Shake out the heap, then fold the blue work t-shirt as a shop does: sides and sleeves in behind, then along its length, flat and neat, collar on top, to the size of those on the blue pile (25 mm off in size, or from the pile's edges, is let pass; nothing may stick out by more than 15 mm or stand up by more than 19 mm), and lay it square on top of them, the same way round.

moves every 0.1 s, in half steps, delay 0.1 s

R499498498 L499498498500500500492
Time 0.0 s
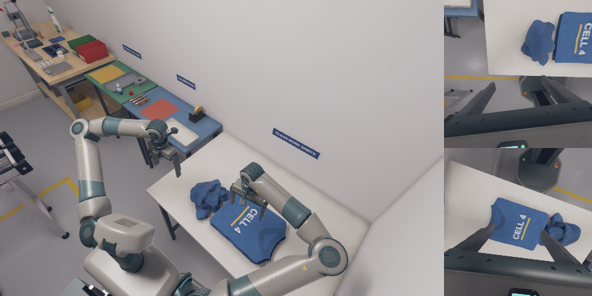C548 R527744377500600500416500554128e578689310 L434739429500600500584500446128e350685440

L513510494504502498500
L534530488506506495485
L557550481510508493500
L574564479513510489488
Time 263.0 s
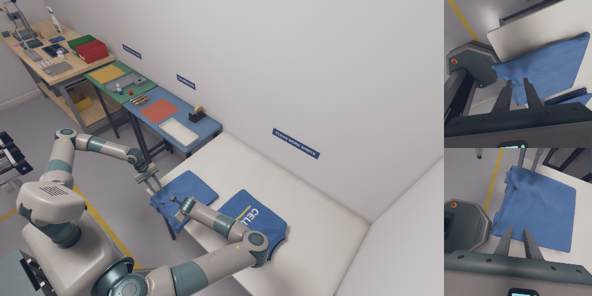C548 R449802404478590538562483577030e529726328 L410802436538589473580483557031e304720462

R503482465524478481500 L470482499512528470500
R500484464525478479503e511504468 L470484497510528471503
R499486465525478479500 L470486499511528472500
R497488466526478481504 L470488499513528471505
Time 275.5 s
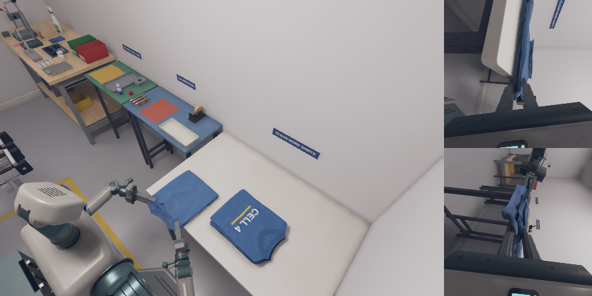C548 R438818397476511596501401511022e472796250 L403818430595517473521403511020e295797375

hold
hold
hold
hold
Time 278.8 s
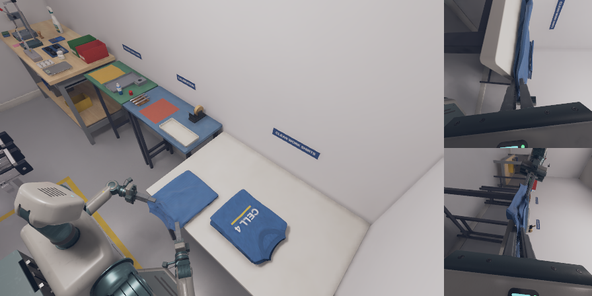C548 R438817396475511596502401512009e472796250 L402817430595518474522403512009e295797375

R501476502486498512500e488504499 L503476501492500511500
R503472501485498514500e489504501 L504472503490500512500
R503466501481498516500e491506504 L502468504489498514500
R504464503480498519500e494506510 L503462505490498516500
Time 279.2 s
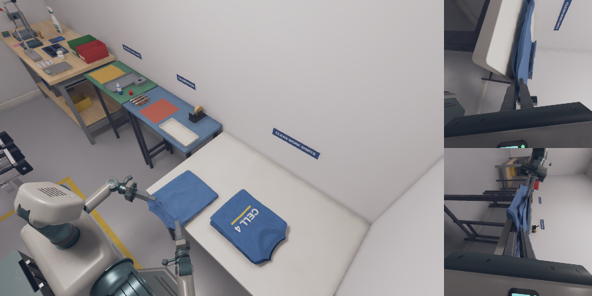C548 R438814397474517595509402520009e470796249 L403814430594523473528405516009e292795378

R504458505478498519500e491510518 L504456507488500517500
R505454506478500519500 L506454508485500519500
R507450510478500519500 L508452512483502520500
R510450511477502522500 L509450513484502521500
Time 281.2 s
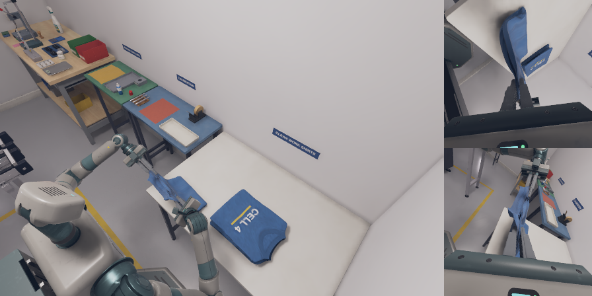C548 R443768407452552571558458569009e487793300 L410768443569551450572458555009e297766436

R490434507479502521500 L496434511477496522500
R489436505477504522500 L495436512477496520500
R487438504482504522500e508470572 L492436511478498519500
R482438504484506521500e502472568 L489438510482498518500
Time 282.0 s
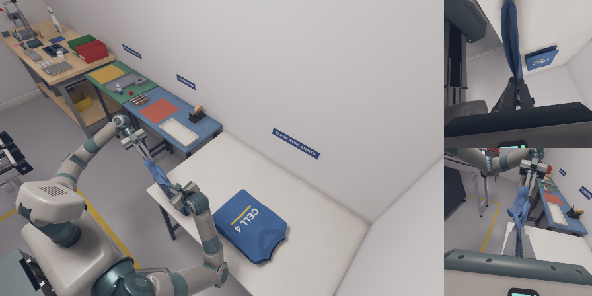C548 R438747410444554563569489571009e492782326 L407747449558553439576489564009e304751450

R443440510488510517500e493460572 L463438525490500516500
R438444510488508517500e493458568 L460442526490500516500
R438450510490508516500e506454557 L459450525491500518500e501450520
R438456510489510514500e501456553 L458456523490500516500e489442519
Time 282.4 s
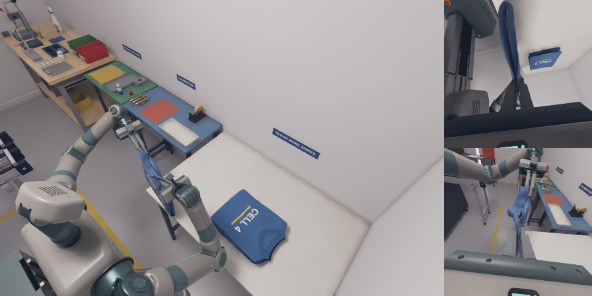C548 R428736412443553562574501567009e490775338 L401736453553555436577501564009e305743455

R438464510492510511500 L458466523494502514500e480440514
R438470510495510509500 L456470524e473442509
R436476511498508505500 L455476522498500505500e473452504
R436478509499508503500 L453478518499500503500
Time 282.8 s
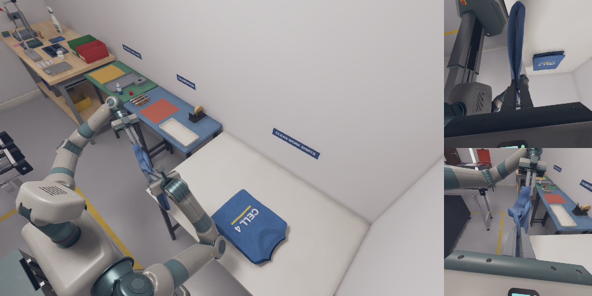C548 R418730415443553563577510563009e488769348 L394730458548556433577510563009e302733458

R434478510499508503500e483466546 L451478517e474466497
R434480510499510503500e486460545 L448480517502502504500e471462496
R434480510499510503500e478464546 L448480517e471462494
R430482507501510502500e475462548 L445482516
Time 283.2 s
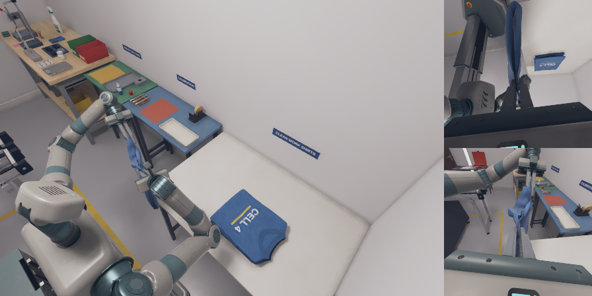C548 R406727417445553565580511559009e483764357 L385727462548556432577511563009e296726457

R428484508501508502500e478456546 L441484516499502503500
R426486507501508502500e485446547 L438486515499502503500e474472488
R427486509499508503500e493434546 L440486514e468464489
R430488507499508503500e493428546 L442488513502502504500e471466485
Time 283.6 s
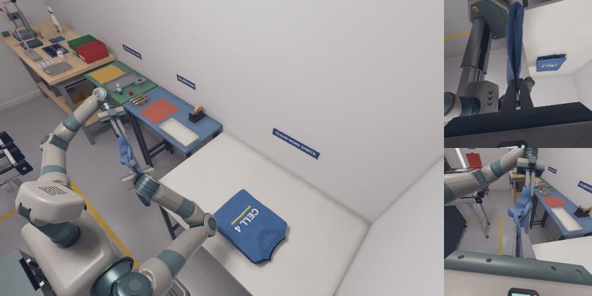C548 R394724419448552568583512554009e479756365 L375724465546557432577512562009e290721455

R434490506501508502500e487436542 L444490509
R438494506501508502500e476448538 L446492508
R445494505501506502500e481448534 L453494508
R451494504499504503500e487448529 L459494507499502503500
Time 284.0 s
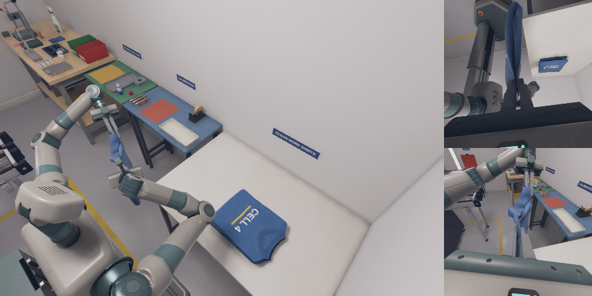C548 R382723421452552571586513550009e477745373 L365723467545558432578512562009e284715452

R461496501499504503500e494450523 L465496506
R469498500e491460518 L472498502
R481498498500502500500e493474512 L482498500
hold
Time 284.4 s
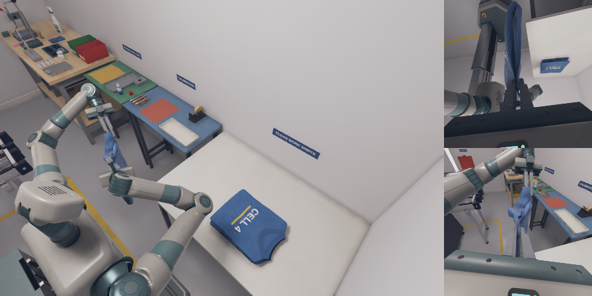C548 R374723422453552572587514547009e475736377 L359723469544558431578513561009e282713451

hold
hold
hold
hold
hold
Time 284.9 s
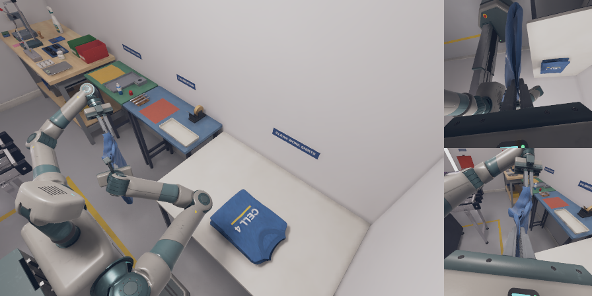C548 R373723422454552572587513547009e474735378 L358723469544558431578513561009e281713451

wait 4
L500496496
hold
hold
L500498496
hold
B500501498
B502502491
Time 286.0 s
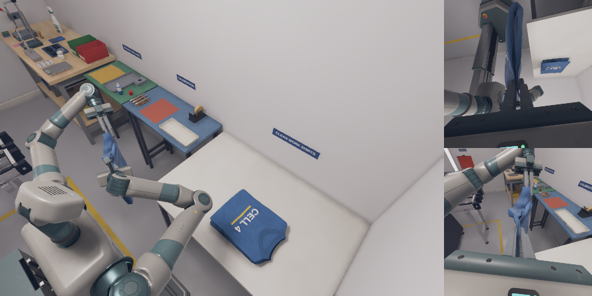C548 R373723422453552572587513547009e474735378 L358722469544558431578513561009e281713450

B503504482
B505506472
B507508463
B509509455
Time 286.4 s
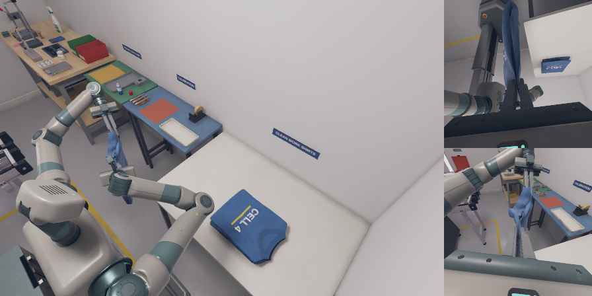C548 R378723424457552574590513542009e477735375 L365722472541558429581513557009e288713457

B510511448
B511512442
B512513435
B513514430
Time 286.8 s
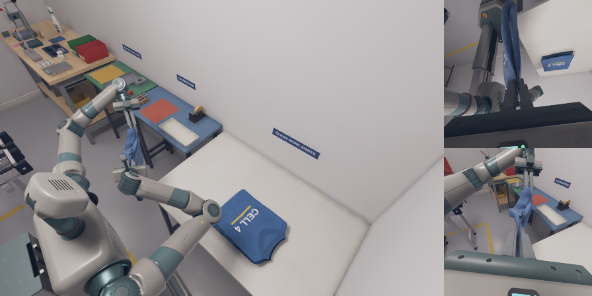C548 R393723428467552579594513530009e485735365 L386723477531558425588513546009e311713475

B514516425
B515516422
B515516420
B516516419
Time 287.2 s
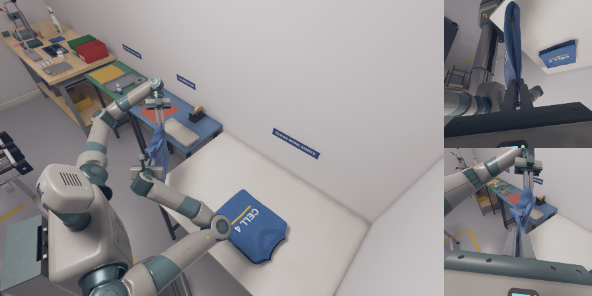C548 R420723431487552585599513506009e494735348 L426723480512558419596513523009e349713495

R497496495 B516517419
B515517420
B515516421
B515515424
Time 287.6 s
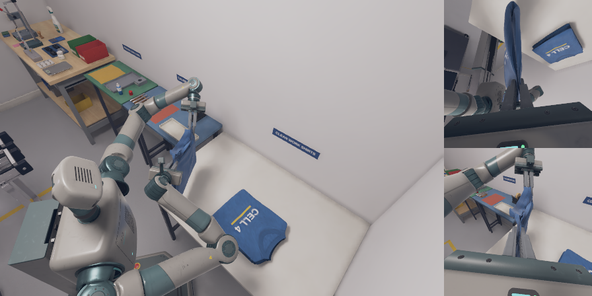C548 R448723427508552585597514482009e499735329 L465723473491558419599514499009e394713506

B514514429
B512513434
B511513440
B510512446
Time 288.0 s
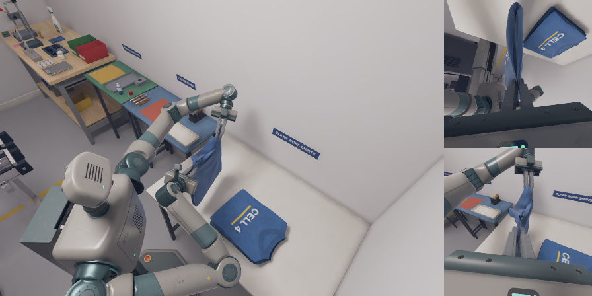C548 R471723417526552581591514462009e500735311 L498723458474558423597514478009e435713506

L496496500499500498500 B508510454
B507507462
B505506470
B504504479
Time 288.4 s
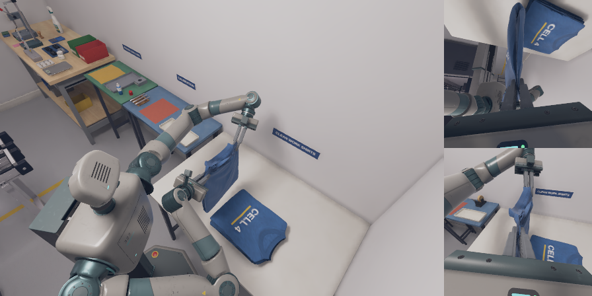C548 R484723409538552577585514449009e498735299 L517723445463558427592513464009e462713502

L495498498 B502503489
hold
hold
hold
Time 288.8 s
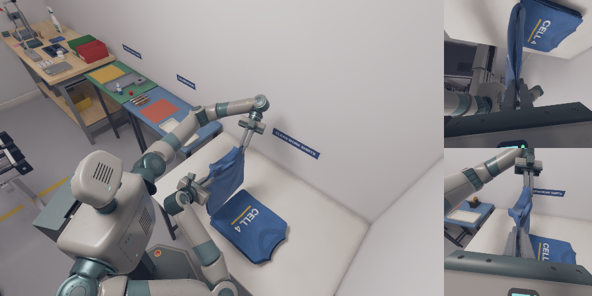C548 R488723405541552575583514445009e497735296 L522723441460558429591513460009e469713500

hold
hold
hold
hold
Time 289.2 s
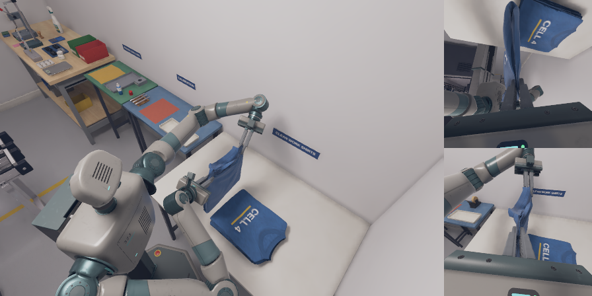C548 R488723405541552575583514445009e497735296 L522723441461558428591513460009e469713500

hold
hold
hold
hold
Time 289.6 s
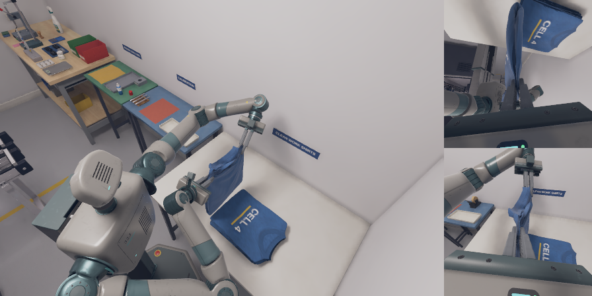C548 R488723406541552575583514445009e497735296 L522723441461558428591513460009e469713500

hold
hold
hold
hold
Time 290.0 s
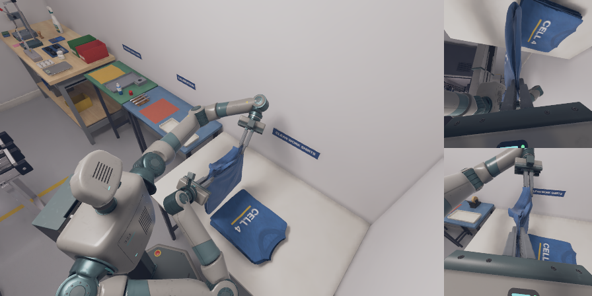C548 R488723406541552575583514445009e497735296 L522723441461558428591513460009e469713500

hold
hold
hold
hold
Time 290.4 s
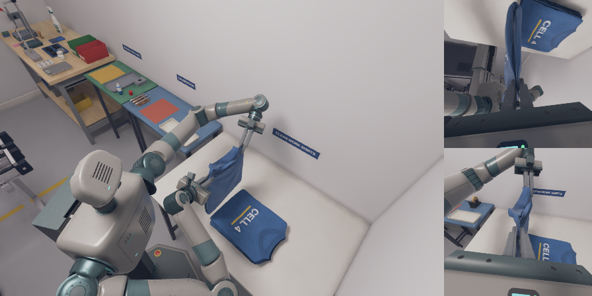C548 R488723406541552575583514445009e497735296 L522723441461558428591513460009e469713500

hold
hold
hold
hold
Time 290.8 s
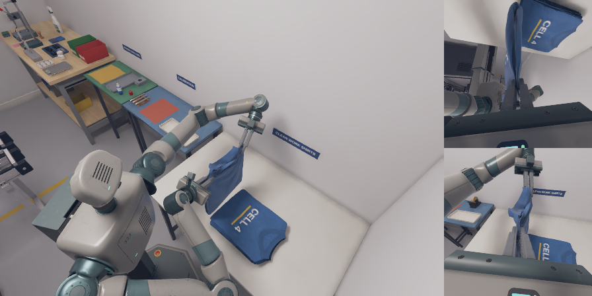C548 R488723406541552575583514445009e497735296 L522723441461558428591513460009e469713500

hold
hold
hold
hold
hold
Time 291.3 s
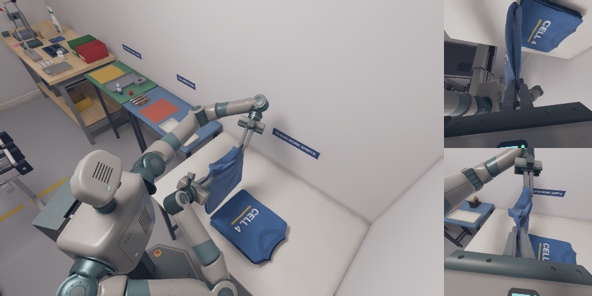C548 R488723406541552575583514445009e497735296 L522723441461558428591513460009e469713500

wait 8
R498504496500502500500 L500504496500502500500
R498508496500504500500 L502508495500504500500
R498514496500506500500 L505514491500506500500
R498518496500506500500 L506518490500506500500e519510489
R498520496500506500500 L505520488500506500500e517508489
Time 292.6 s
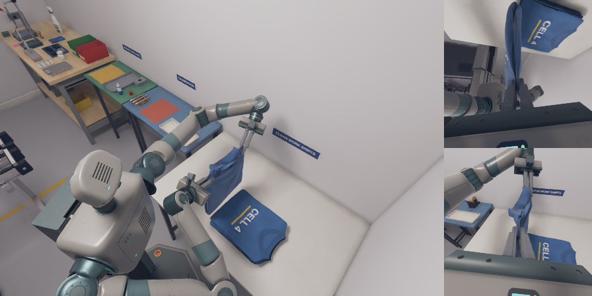C548 R488724405542552574582514444009e497736296 L523724441460558429590513459009e470714499

R498520496500506500500 L505522488502506499500e515504490
R498520496500506500500 L505520488502506499500e517506489
R498520496500508500500 L508520489502508499500e521502488
R500520496500508500500e500508496 L508520489500508500500
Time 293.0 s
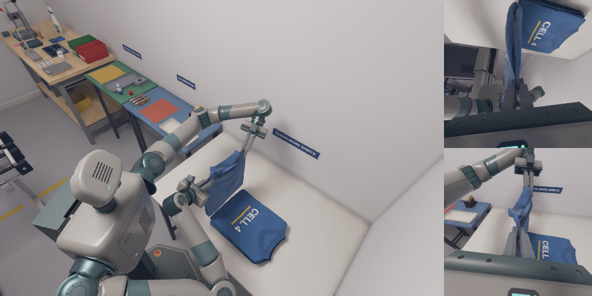C548 R488728405545552573580514441009e496738296 L524728439457558431589513456009e473715498

R501518497500508500500e504496494 L508520489500506500500
R501518497e505488488 L506520490500506500500e517506489
R499514498500504500500e505486488 L503516492
R498508496e503492492 L501508493501504497500
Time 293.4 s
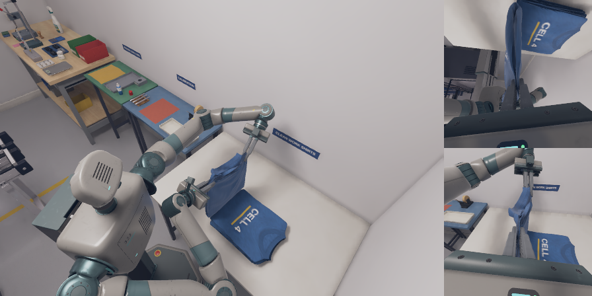C548 R489732405548552571577514438009e496738295 L526732437454558432587513453009e476716496

Re502494495
R496500497500502500500
L497498499500500500500
hold
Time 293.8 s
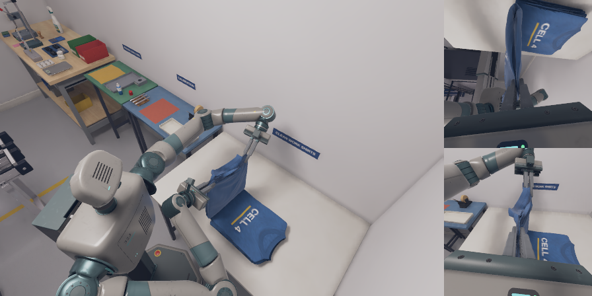C548 R489733405548552570577514437009e496737294 L527733437454558433586513451009e476715496

hold
hold
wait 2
R499500494503500501500 L500498496501500502500
R504502489504502503500 L505500491504500503500
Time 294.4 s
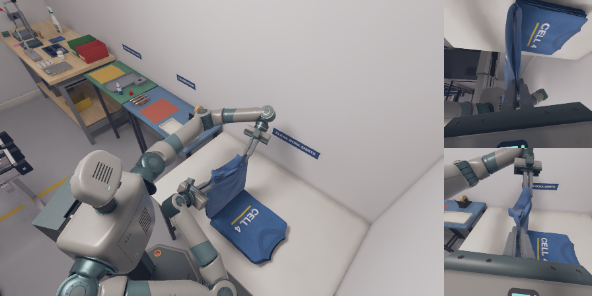C548 R489733405549552570576514437009e496737295 L527734437454558433586513451009e476715496

R510504484507504505500 L510502484507498505500e522504485
R514504480508506507500 L513504480510498506500e527500482
R518506478511506508500 L516504479511496508500e529496481
R518506478512506510500 L516506479512496507500e531494481
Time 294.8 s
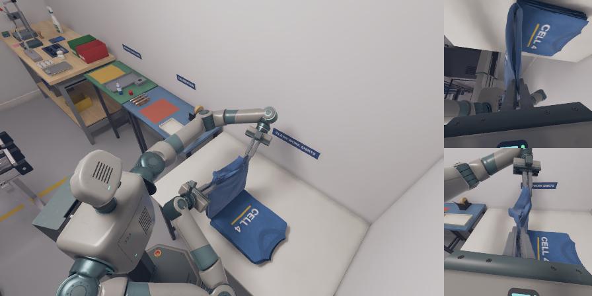C548 R491734403548551571575518436009e496740291 L528734435453559434587517453009e479716494

R518506478510504511500 L516506479512496507500e532492480
R517506476510504511500 L516506479512496507500e532490480
R519506475510506511500 L517506480512496510500e531492478
R517510476510506511500 L517506480511496508500e533492477
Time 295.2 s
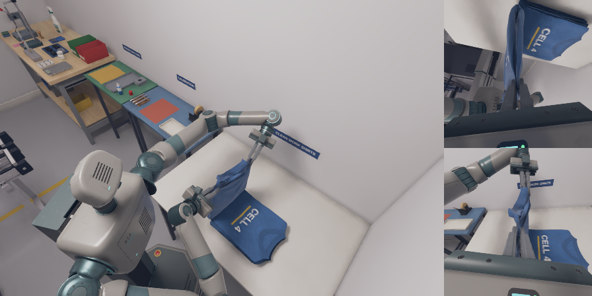C548 R495735399547550573572526435009e494745285 L532736432451561438587524456009e483714491

R518508478509506509500 L516508479511498508500e532494475
R518510478509506509500 L516508479510498506500
R518510478507506510500 L514510480510496506500
R516512479507504510500 L514512480511496508500
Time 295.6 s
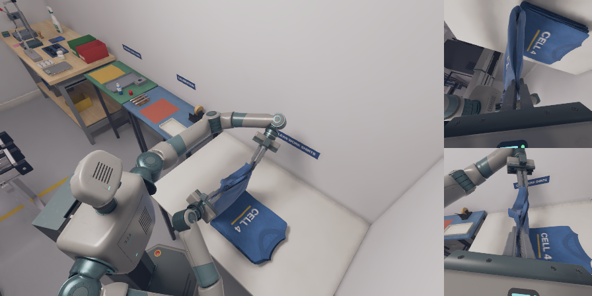C548 R498737396547549574568534434009e491750279 L535737428449562440586531459009e488713488

R516514479507504510500 L515512481511496508500
R516514479507506510500 L515512481510496506500e531496476
R518514478507506510500 L515512481510496506500
R516514479507506510500 L514514480510496506500
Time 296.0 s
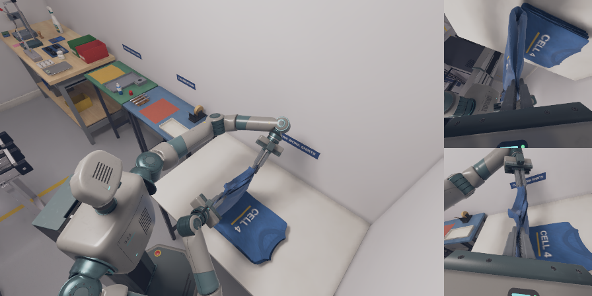C548 R502740392546549574563541434009e488754274 L539740425447563443585538463009e492713484

R514514480507506510500 L514514480510496506500
R514516480507506510500e481518471 L514516482510498506500
R512514483506504508500 L511514486509498505500
R509510487505502506500 L507510488506498504500
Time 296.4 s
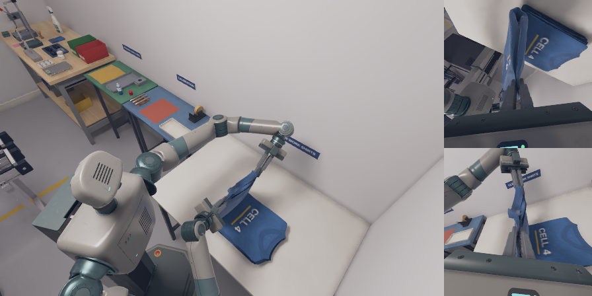C548 R505743389545549575558547434009e485758270 L542743422446564445584543468009e496713481

L503504492504498503500
hold
hold
hold
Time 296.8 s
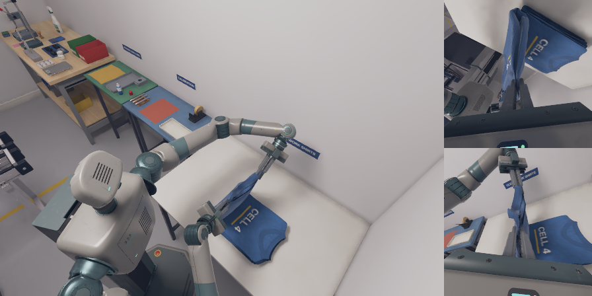C548 R507744387545548575557550434009e484759267 L543745421445564446584545469009e498713479

hold
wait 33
R501500493501502502500 L500498496503500501500
R505500488504502503500 L506500490504498503500e515492486
R514502482504504505500 L512502483504498505500
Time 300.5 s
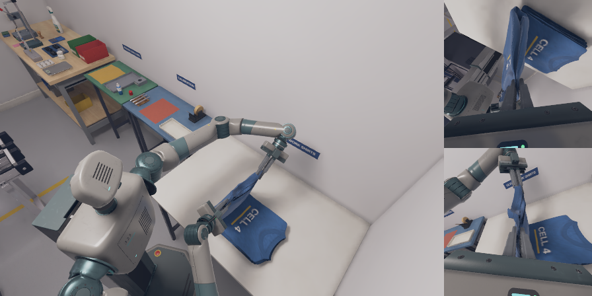C548 R507744387545549575556550434009e484759267 L543745421445564446584546470009e498713479

R516504479505504506500 L514502480505496506500
R520504477506504508500 L516504479507496505500
R520504477508502507500 L516504479507496505500e525496470
R518506478508502507500 L516506479507496505500e527492469
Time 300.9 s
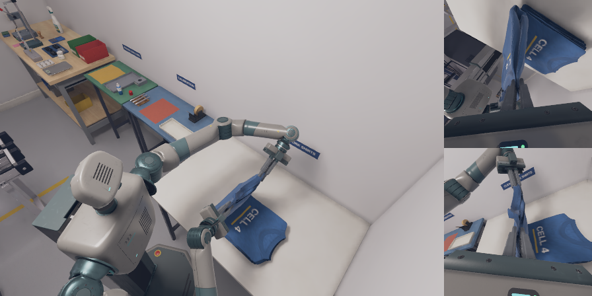C548 R510745384544548576553554435009e482761264 L546745418444564447583549472009e501713476

R517508476506504508500 L517506480507496505500e527488469
R515510477506504508500 L514508480507496505500
R516510479506504508500 L517508480507496505500
R516510479506502508500 L514510480508498507500e526496463
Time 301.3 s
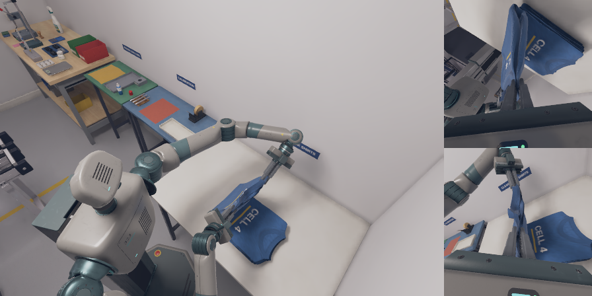C548 R513747381543547577549559436009e479763259 L549747415443564448581553476009e505711471

R516512479504502509500 L514512480510498506500e528494462
R516514479504504509500 L514514480510498506500e526490463
R516516479504504509500 L515514481509498505500e526492463
R514512482505502506500 L513512485507498505500
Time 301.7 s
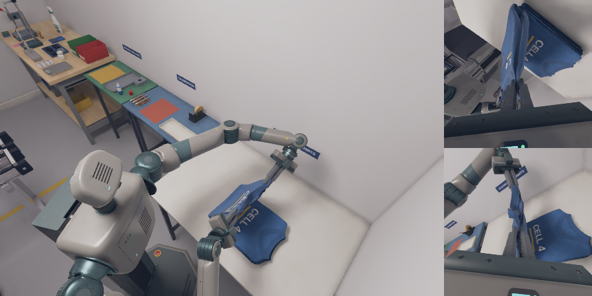C548 R517750377542547577545563437009e477764256 L552750411441564451579557480009e509710466

R509510487504502505500 L509508487506498504500
R505506491502502504500 L503506492
R500502496
hold
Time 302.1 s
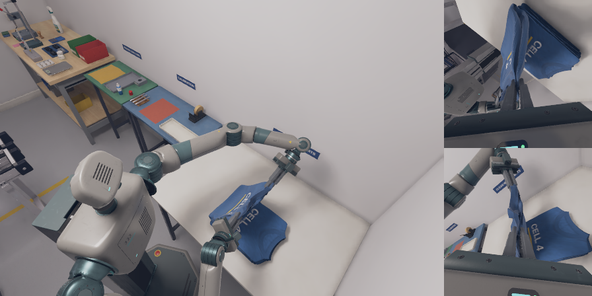C548 R519752375542547578542566438009e475766253 L555752409440564452578560483009e512710462

L497498499
hold
hold
hold
hold
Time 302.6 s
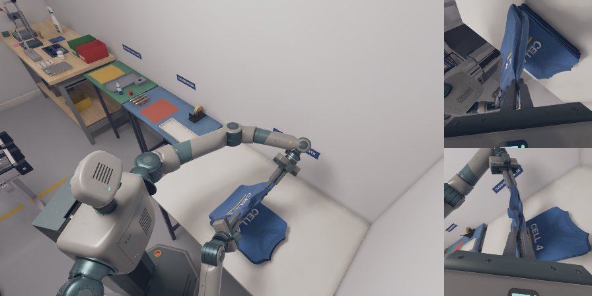C548 R519752375542547578542566437009e475766253 L555752409440564452578560483009e512710462

R496496497
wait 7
R499508494502500504500 L499506494504500503500
R503518492503502505500 L503518492504498505500
R507530488504502509500 L507528488507498505500
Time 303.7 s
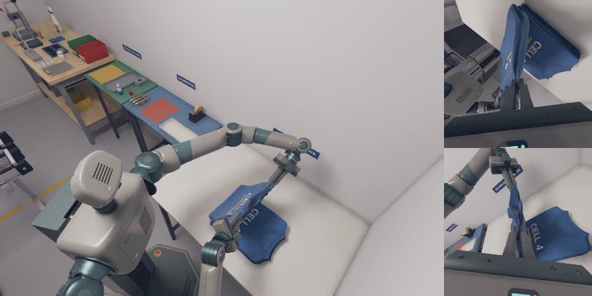C548 R520753375541548578541567438009e475766253 L555753409440564453578561483009e512710462

R509534487506502508500 L509534487507498505500e520504463
R510536484506502508500 L508536485507498505500
R510538484504504509500e478514482 L508536485509498505500
R508538485505504511500 L509536487510498506500
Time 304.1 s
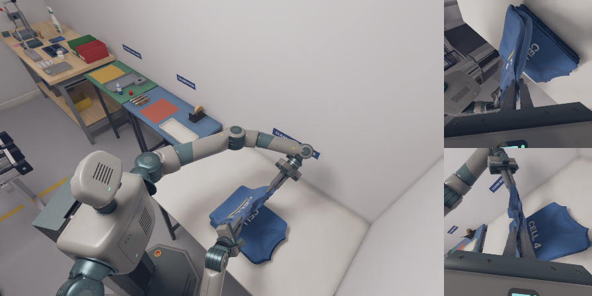C548 R522759373540547579537570439009e471769251 L557759407438564454576564487009e515711457

R509538487505502511500 L509536487510498506500
R509534487504502509500 L507534488509498505500e524510453
R509530487504502507500 L505530488507500505500e518504455
R504518489503502505500e490508494 L503518492505500502500e516500465
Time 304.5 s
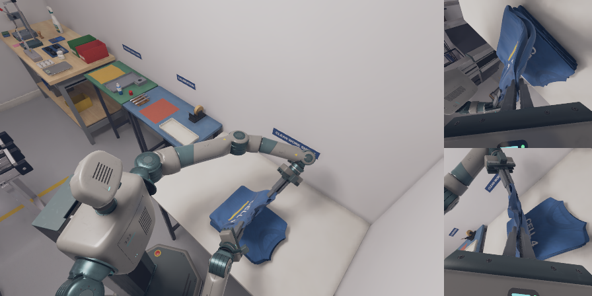C548 R524765371538547579532574441009e467771248 L559766405436564457573567491009e518713451

Re494504496
hold
hold
hold
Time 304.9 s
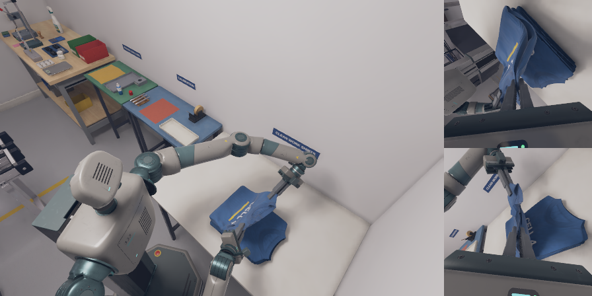C548 R524767370538547579530575441009e466772247 L560767404436564458573568492009e520713448

R497498499
hold
hold
hold
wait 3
